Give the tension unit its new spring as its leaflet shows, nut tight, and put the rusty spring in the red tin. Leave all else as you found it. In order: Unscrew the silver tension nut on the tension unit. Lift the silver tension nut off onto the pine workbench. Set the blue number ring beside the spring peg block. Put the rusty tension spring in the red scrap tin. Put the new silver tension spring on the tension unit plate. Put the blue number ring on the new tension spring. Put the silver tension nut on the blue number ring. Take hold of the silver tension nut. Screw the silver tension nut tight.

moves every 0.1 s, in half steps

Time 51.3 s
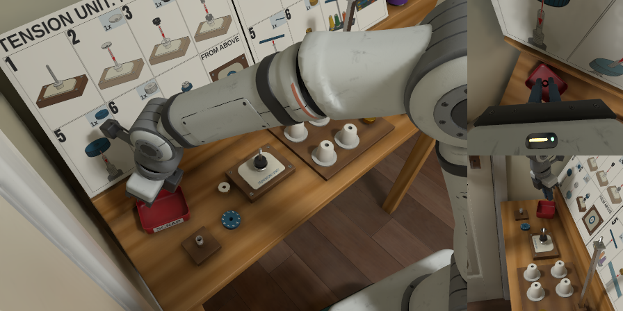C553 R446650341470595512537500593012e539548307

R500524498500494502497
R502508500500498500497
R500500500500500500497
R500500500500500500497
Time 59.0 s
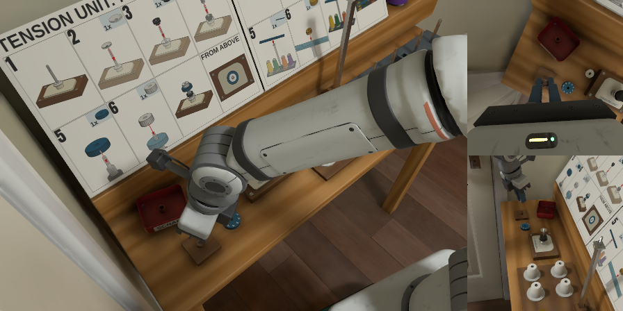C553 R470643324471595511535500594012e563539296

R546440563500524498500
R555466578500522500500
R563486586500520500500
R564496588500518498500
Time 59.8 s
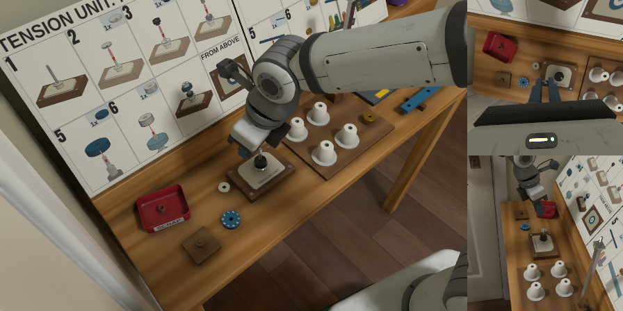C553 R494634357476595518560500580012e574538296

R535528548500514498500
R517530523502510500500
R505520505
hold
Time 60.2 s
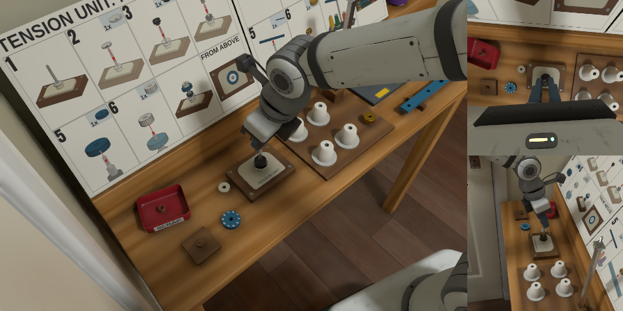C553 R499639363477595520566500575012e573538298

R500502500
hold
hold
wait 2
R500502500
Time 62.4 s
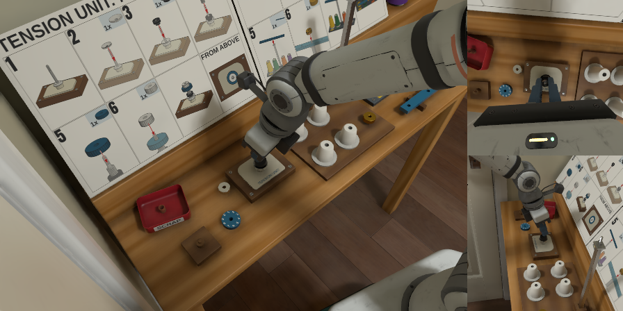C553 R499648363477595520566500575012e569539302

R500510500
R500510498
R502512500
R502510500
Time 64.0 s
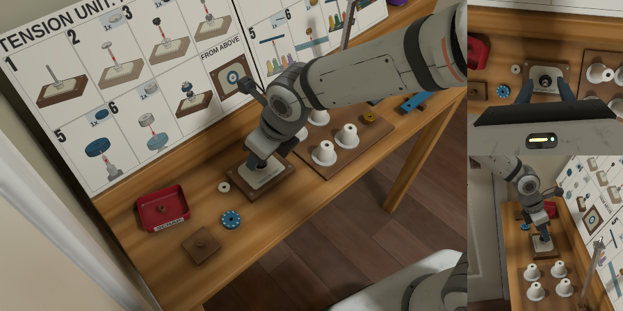C553 R499650363477595520566500575049e568539302

R496442493500496500500
R490430481500492500500
R475446450500488500500
R460474420500484498500
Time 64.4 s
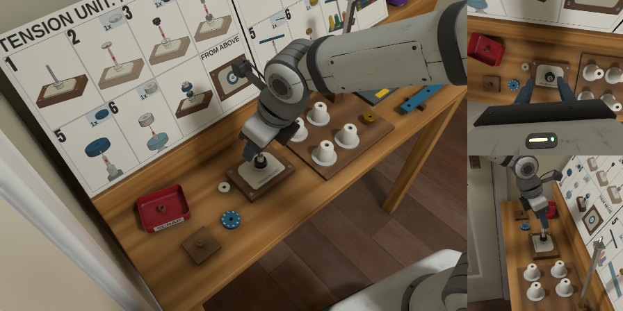C553 R496638358476595519562500578049e574538297

R450496405500482498500
R452510405500482500500
R458534419498482501500
R470560439498482501500
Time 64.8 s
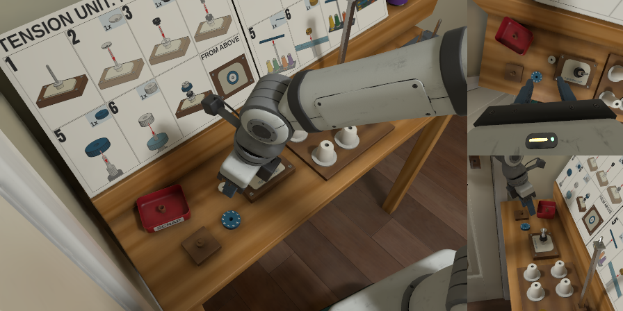C553 R487640340475595516552499585049e574538295

R484578465498484500500
R494582484498486500500
R499566496500488500500
R500546498500492502500
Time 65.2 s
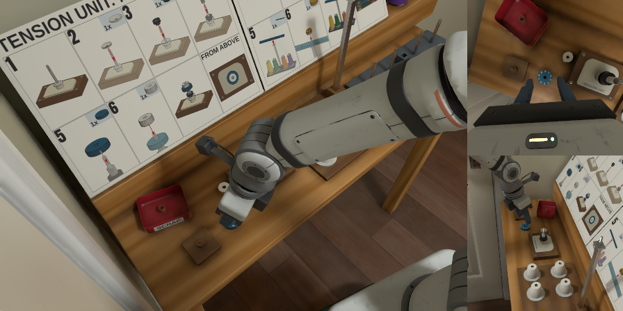C553 R485655335474596513543500590049e564539299

R500522498
R500508500
hold
hold
hold
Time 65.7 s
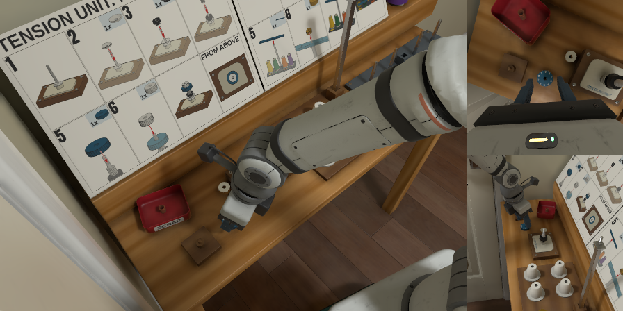C553 R485658335473595512541500591049e562539300

R496510501
R491520504
R491528504
R496526501
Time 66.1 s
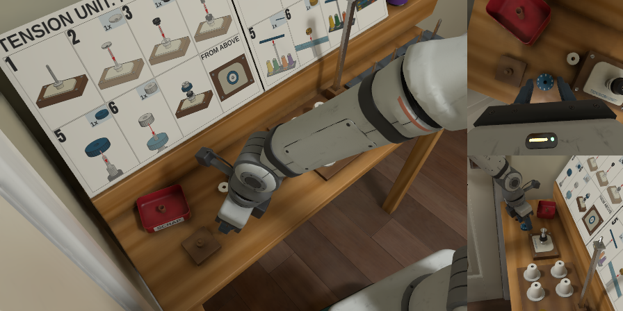C553 R483663335473595512542500591049e559540301

R500516500
hold
hold
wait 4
R500500500500500498483
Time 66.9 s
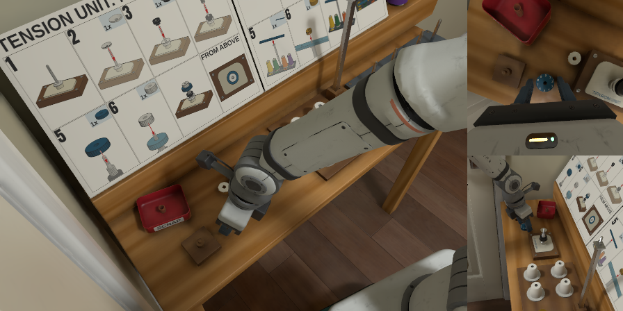C553 R483664335473595512542500591049e557541302

hold
hold
hold
hold
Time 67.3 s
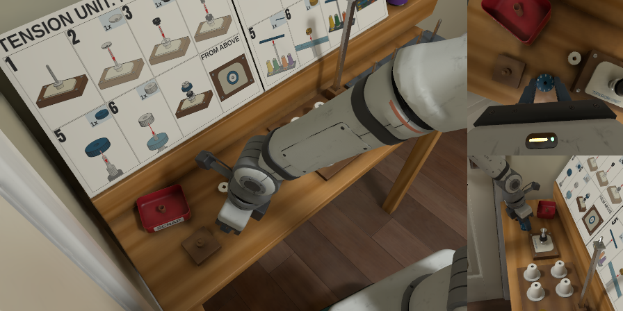C553 R483664335473596513542500591037e557541302

hold
R500492500500500500494
R500480500
R500456500500504500500
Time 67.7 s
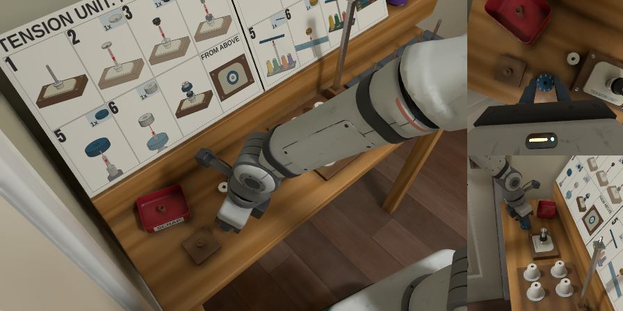C553 R483661335474596513542500591036e558541301

R498432500500508500500
R501412504500512500500
R505402512500514500500
R515408531500516500500
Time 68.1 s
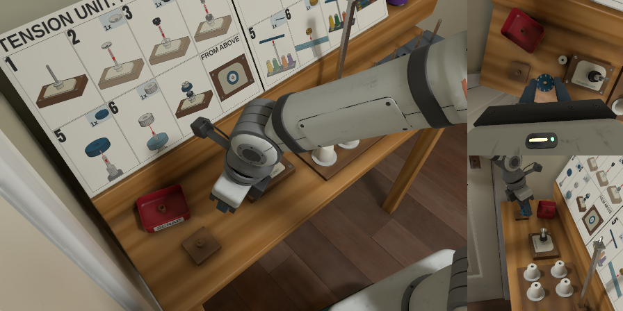C553 R484643337474595515550500587036e569538296

R528426552500518500500
R539450574500518500500
R548474586500516500500
R548496588502514500500
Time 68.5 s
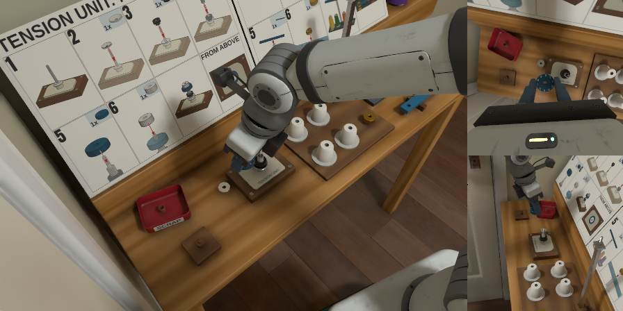C553 R492634352476595517560501580036e575538295

R545510584502514499500
R534522562502512499500
R520530534500508498500
R507526512500506500500
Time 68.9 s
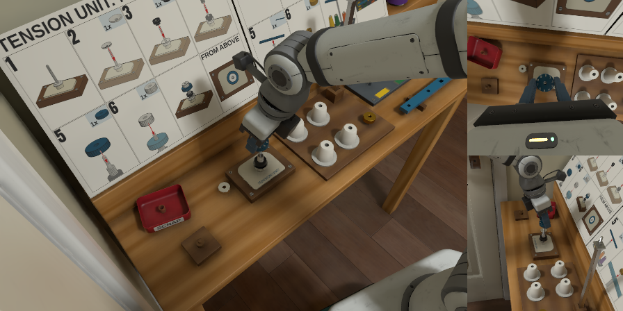C553 R498638363478596519565500576036e573538298

hold
R500504500
hold
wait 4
R500502500
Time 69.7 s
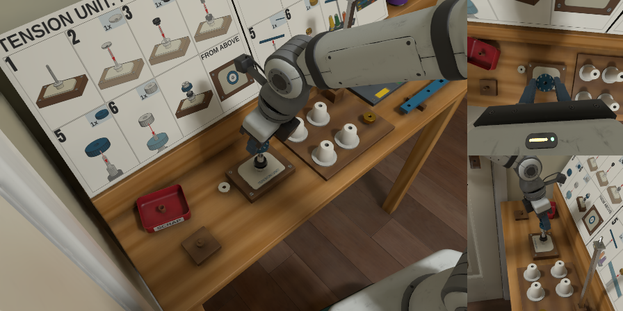C553 R498639363478595520566500575036e572538299

R502504499
R504508499
R502510499
R500512500
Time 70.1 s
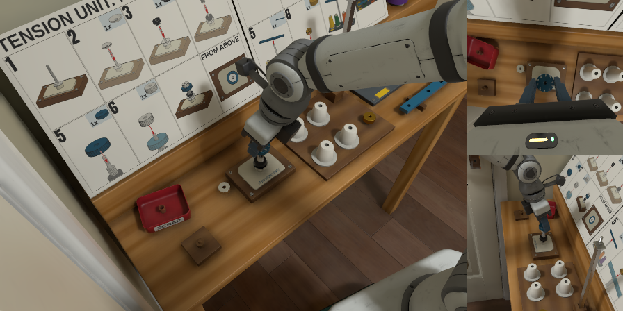C553 R499641363478595520566500575036e572538299

R500510500
R500510500
R500510500
R500510500
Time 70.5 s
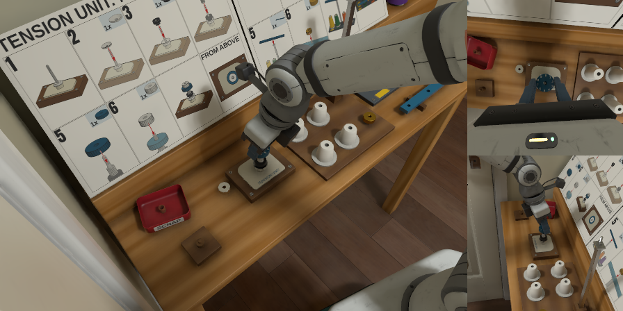C553 R499643363478595520566500575036e571538300

R500510500
R500510500
R500512498
R500512498
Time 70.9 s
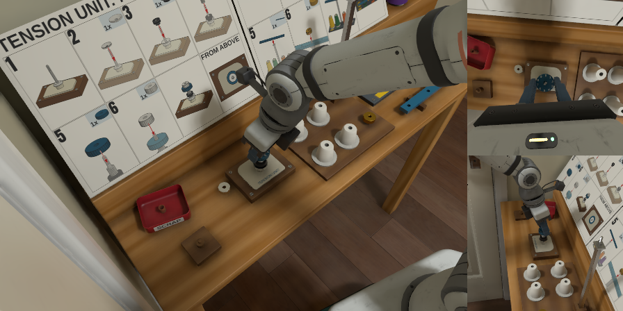C553 R499646363478595520566500575036e570538301

R500510500
R500508502
hold
hold
R500500500
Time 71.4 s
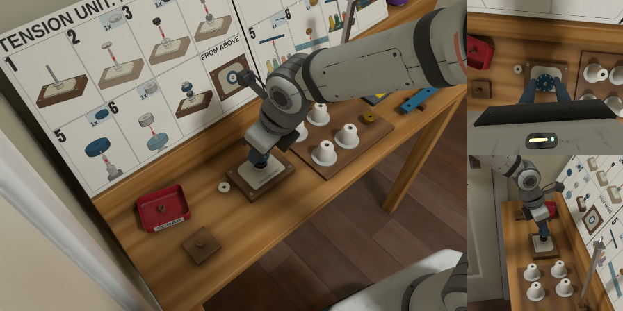C553 R499647363477595520566500575036e569539301

hold
hold
hold
R500500500500500500510
hold
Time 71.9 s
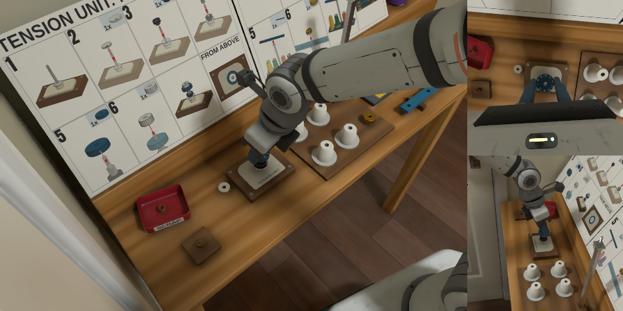C553 R499647363478595520566500575038e569539301

hold
hold
hold
R500488500
R500474500500498500500
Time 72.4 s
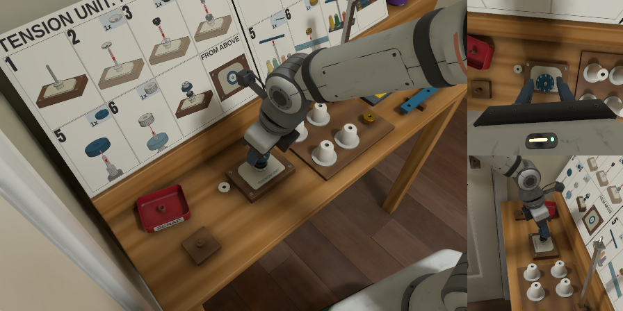C553 R499646363478595520566500575046e570539301

R499464498500488498500
R497464497500476494500
R487468495500468492500
R478476490499464489500
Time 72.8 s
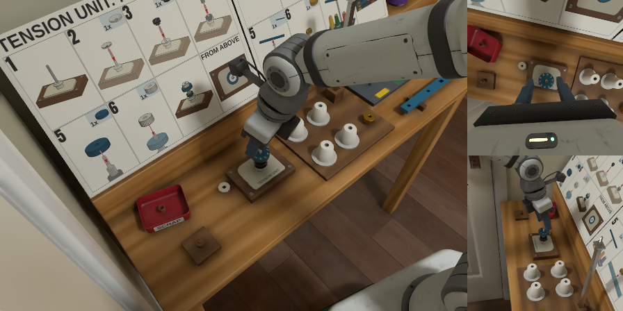C553 R498639363478596517554498584046e571538299

R467486483499462489500
R459494481499462489500
R455500480498462491500
R455502480498462491500
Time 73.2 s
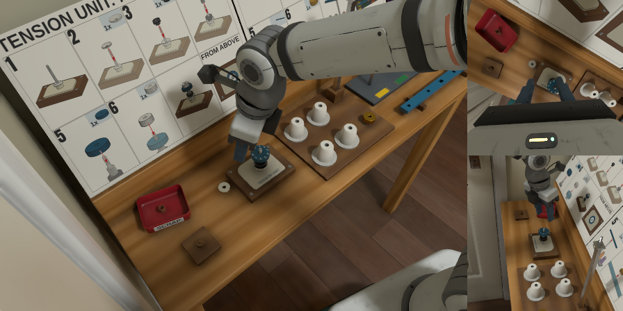C553 R490637359482598510529495596046e566539302

R461508482498462491500
R465512483500462492500
R472518487500464492500
R478522490498466491500
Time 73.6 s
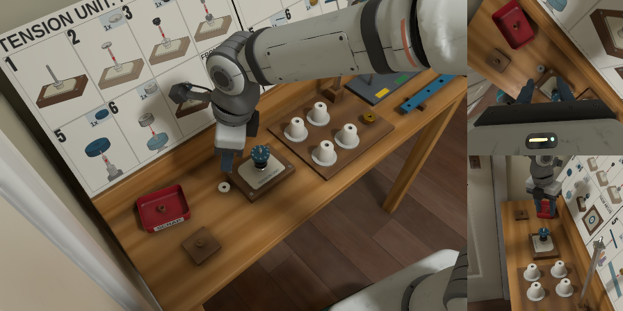C553 R482639355486599506502494600046e559541306

R484524492498468491500
R487528493500468492500
R491530494500468494500
R495534497500470494500
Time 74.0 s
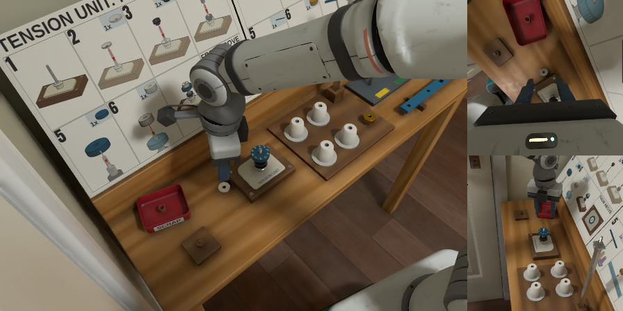C553 R480645354492600503478496598046e553543309

R498538500500470494500
R502540499500468492500
R504542499498470491500
R502540499498470491500
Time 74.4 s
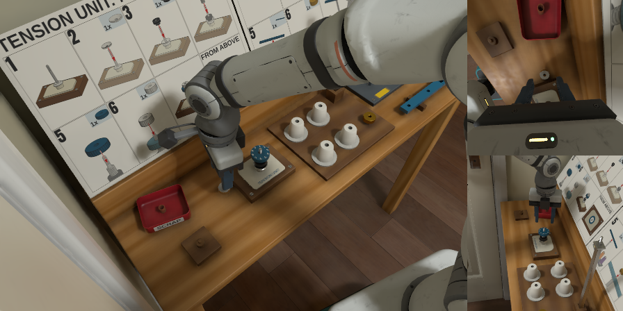C553 R480653354497600501457498590046e548545312

R502532500500476494500
R502522500501482496500
R502512499
R500504500500496500500
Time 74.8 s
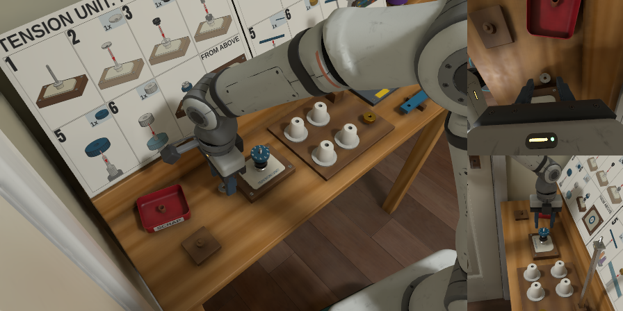C553 R480659354500600500445500584046e544547314

R500500500
hold
hold
R500510500
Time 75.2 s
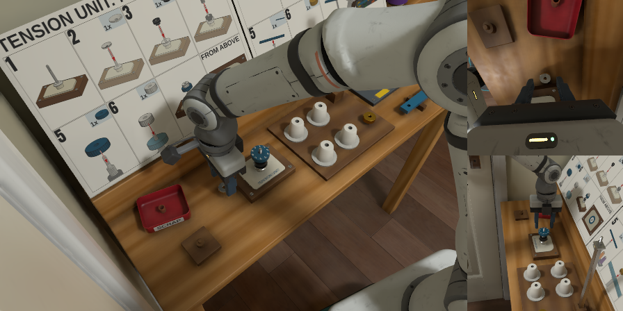C553 R480659354500600500445500583046e544547314

R500522500
R500530500
R500528500
R500516500
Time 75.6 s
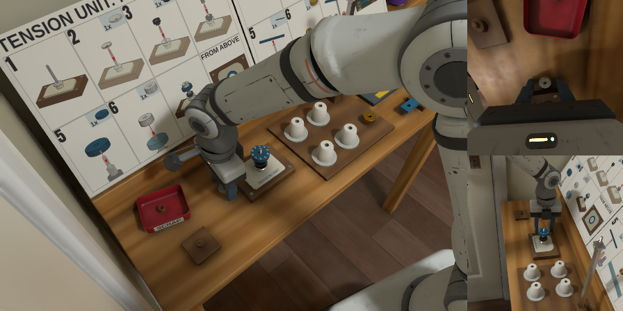C553 R480665354500600500445500583046e542549315

hold
hold
R500500500
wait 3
R500500500500502500470
hold
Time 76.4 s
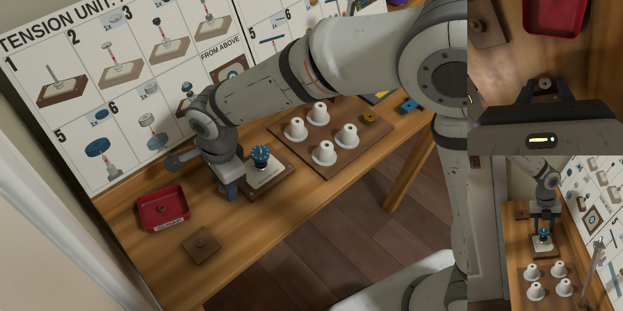C553 R480665354500600500445500584046e541549316

hold
hold
hold
hold
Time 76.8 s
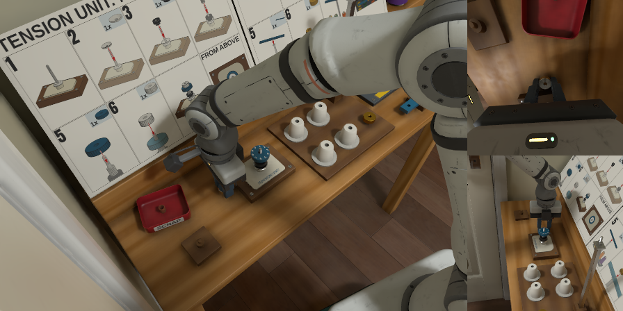C553 R480665354500600500446500584024e541549316

R500492500
R500480500500498500500
R500462500500492500490
R500446498500482500500
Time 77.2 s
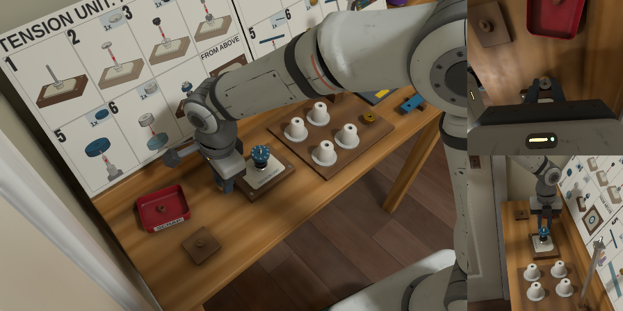C553 R480659354500600500442500582024e543548314

R500432500498474500500
R502424500498468500500
R505426503500464500500
R511432505500464500500
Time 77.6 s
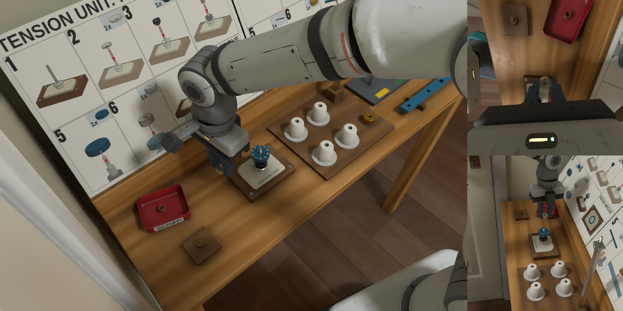C553 R481644354500600500425500566024e550544311

R522442512500464500500
R535450517500464500500
R550464523500464500500
R565482529500464500500
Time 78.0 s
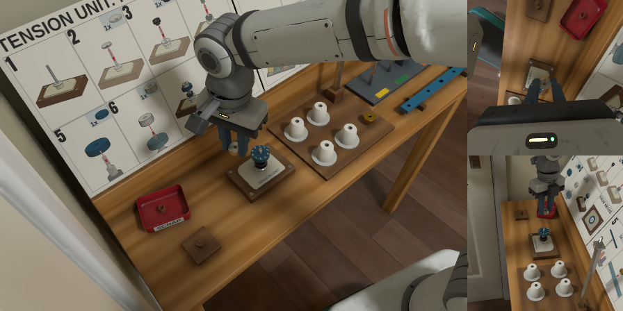C553 R489635358500600500410500544024e557542308

R564500531500464500500
R555514526500466500500
R537524518500472498500
R518526509500482498500
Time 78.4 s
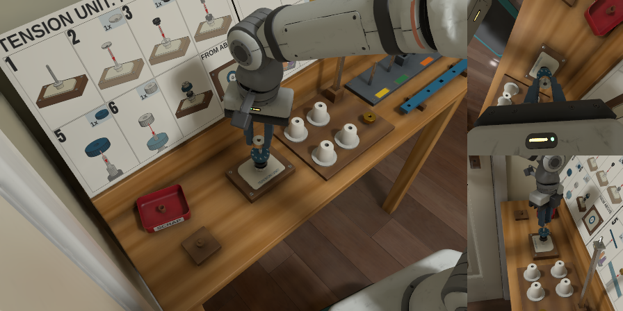C553 R499639363500600500403500523024e562541308

R506520501500490500500
R500508500500496500500
R500500500
hold
hold
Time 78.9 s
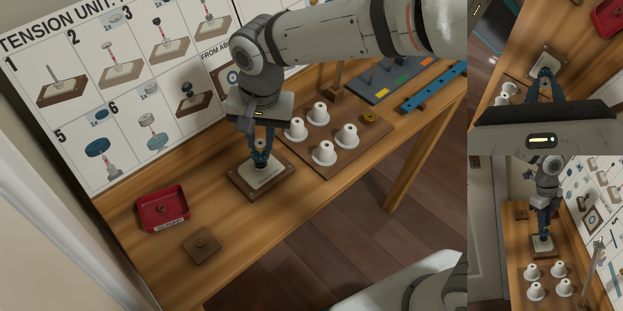C553 R499641363500600500402500520024e561541308

R500500500
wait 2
R500502500
R500506500
R500508500
R500508500
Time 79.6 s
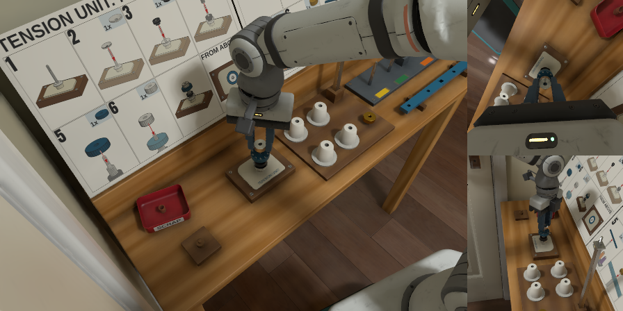C553 R499642363500600500402500520024e561541309

R502510500
R502510500
R500510500
R500508500
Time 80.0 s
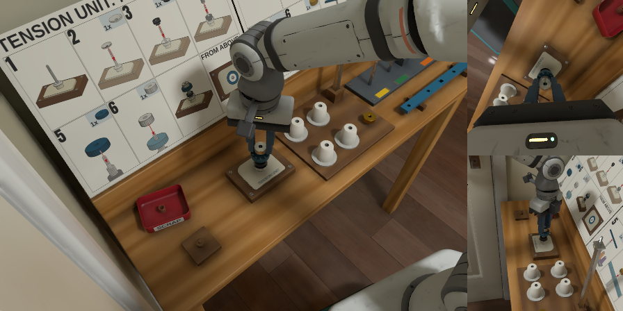C553 R499644363500600500402500520024e560541309

R500506500
hold
R500502500
hold
hold
R500500500
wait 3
